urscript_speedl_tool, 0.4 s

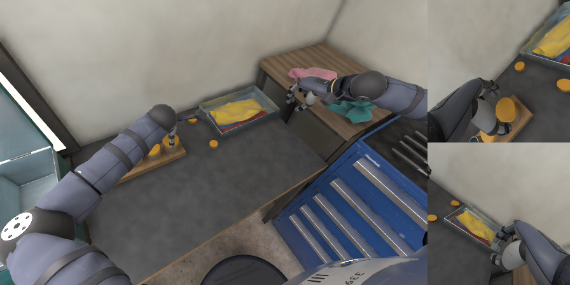R 311 452 521, -11 98 18, -50 -21 84, 23, tips 15 28 125, 24 66 126, 6 65 125, -10 40 66, -21 39 60. L -110 567 451, 1 100 0, 27 0 -96, 69, tips 15 -5 124, 24 -88 125, 7 -89 125, -10 -40 66, -21 -40 59. Base. Camera 665, 6 80 60, 100 -8 0

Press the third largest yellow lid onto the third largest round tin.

speedl(in_tool([0.000, 0.000, 0.000, 0.00, 0.00, 0.00]), a=5) # right
rq_move(195) # right
set_thumb([0.000, 0.000, 0.000]) # right
set_index([0.000, 0.000, 0.000]) # right
set_middle([0.000, 0.000, 0.000]) # right
set_ring([0.000, 0.000, 0.000]) # right
set_little([0.000, 0.000, 0.000]) # right
speedl(in_tool([0.066, -0.106, -0.010, -0.02, 0.05, 0.02]), a=5) # left
rq_move(105) # left
set_thumb([0.000, -0.006, 0.000]) # left
set_index([0.000, 0.005, 0.000]) # left
set_middle([0.000, 0.005, 0.000]) # left
set_ring([0.000, 0.000, 0.000]) # left
set_little([0.000, 0.000, 0.000]) # left
set_base([0.000, 0.000, 0.000])
